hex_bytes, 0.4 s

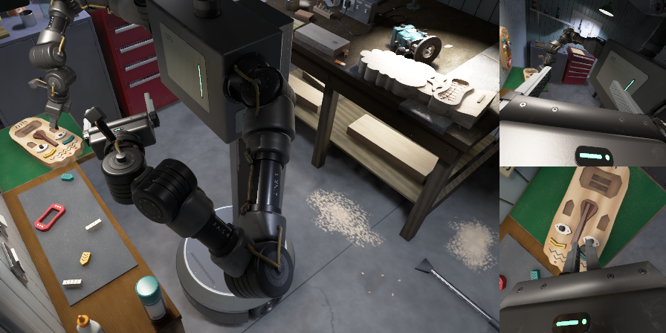R -711 937 1081, -44 90 -2, -4 0 100, 12. L -264 507 629, -30 7 95, 95 -12 30, 110. Base. Camera 1056, 0 74 68, 100 0 0

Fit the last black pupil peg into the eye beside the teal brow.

7AC8A497B7D97FA84FFFF800800800800800800000800800800
